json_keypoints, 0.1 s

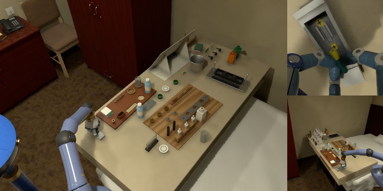R 440 459 894, -1 1 -100, 53 -85 -1, 6, tips 0 -8 133, 15 9 133, -7 3 133. Base. Camera -14 -498 2332, 47 47 -74, 67 -74 -5
{"arm": {"points": [441.7, 458.7, 1014.0, 433.5, 470.5, 894.2, 447.3, 448.3, 893.9], "thumb": [0.0, -7.6, 132.8], "index": [15.0, 9.1, 133.2], "middle": [-7.4, 3.5, 132.7]}, "base": [0.0, 0.0, 0.000]}

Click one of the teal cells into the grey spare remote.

{"arm": {"points": [441.5, 458.8, 1010.7, 435.1, 468.1, 890.8, 445.7, 451.2, 890.6], "thumb": [0.0, -3.7, 130.0], "index": [10.8, 5.9, 130.9], "middle": [-3.3, 1.5, 129.7]}, "base": [0.0, -0.1, 0.000]}
